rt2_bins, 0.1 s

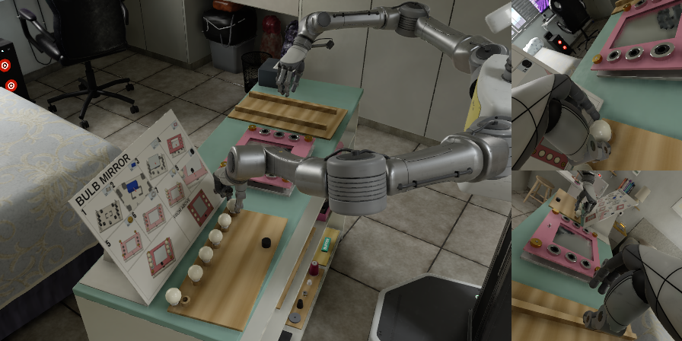R 696 -250 947, 6 16 -98, 30 94 17, 36, tips 14 25 134, 26 77 136, 6 76 135, -11 44 71. L 680 290 871, 0 0 -100, -77 64 0, 23, tips 14 -23 134, 17 -77 135, 6 -47 80, -11 -44 71. Base. Camera 243 1255 1740, 29 -76 -59, -93 -36 -1

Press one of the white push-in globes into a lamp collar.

0 128 128 128 128 128 128 165 128 128 128 128 128 128 128 128 128 128 128 128 128 128 128 128 128 128 211 128 127 128 128 129 128 128 128 128 128 128 128 128 128 128
